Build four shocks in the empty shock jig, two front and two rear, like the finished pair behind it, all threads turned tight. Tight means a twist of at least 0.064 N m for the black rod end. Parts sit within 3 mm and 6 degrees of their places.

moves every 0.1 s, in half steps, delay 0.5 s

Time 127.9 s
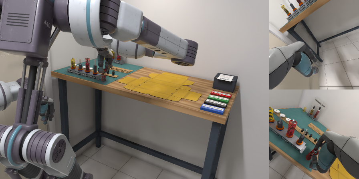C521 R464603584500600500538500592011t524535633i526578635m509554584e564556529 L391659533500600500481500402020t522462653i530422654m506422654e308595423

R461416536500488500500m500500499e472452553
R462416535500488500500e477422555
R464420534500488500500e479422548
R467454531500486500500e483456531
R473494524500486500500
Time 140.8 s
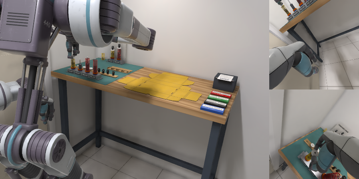C521 R409594621500600501518500598014t524532633i527578635m509554581e517549569 L391659533500600500481500402020t522462653i530422654m506422654e308594423

Rt500497500i500503500
hold
Rt500499500
Rt500501500i499503499m500500504
Rt500502500i499503499m500500507
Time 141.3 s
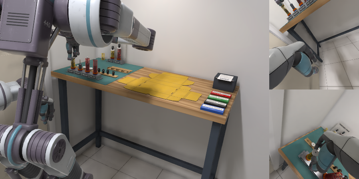C521 R409596621500600500518500598016t524531633i526579636m509554582e517549569 L391659533500600500481500402020t522462653i530422654m506422654e308594423

Rt500503500m500500508
Rm500500507
hold
hold
R500480500m500500501
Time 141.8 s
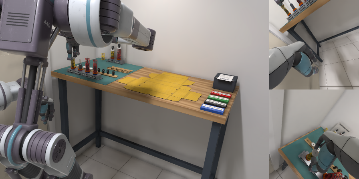C521 R409596621500600500518500598019t524529633i526582636m509554582e517549569 L391659533500600500481500402020t522462653i530422654m506422654e308594423

R505462502t500498500i500502500
R534460514500498500500t500496500i500504500
R565478525497494499500e560476482
R586488536498492501500t500498500e577478471
R591496538500490500500e580484463
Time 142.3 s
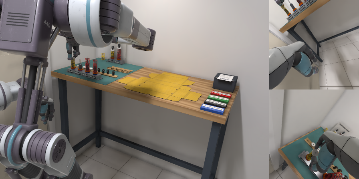C521 R409596621500600500518500598018t524531633i525585635m509554592e517549569 L391659533500600500481500402020t522462653i530422654m506422654e308594423

R591506538500490500500e576490460
R584514537500490500500e568494459
R557536524500492500500e546510466
R528554510501492502500e524524475
R507554501500494500500e509524485
